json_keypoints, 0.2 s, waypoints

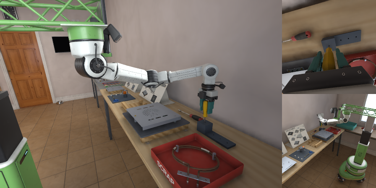R 907 -133 140, 0 0 -100, -2 -100 0, 44. Base. Camera 291 -669 479, 36 89 -29, 92 -39 -5
{"arm": {"points": [907.2, -133.1, 259.6, 907.4, -101.1, 139.7, 905.9, -164.7, 139.6]}, "base": [0.0, 0.0, 0.000]}

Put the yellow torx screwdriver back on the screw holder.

{"arm": {"points": [907.3, -133.2, 275.2, 907.7, -101.1, 155.3, 906.1, -164.7, 155.1]}}
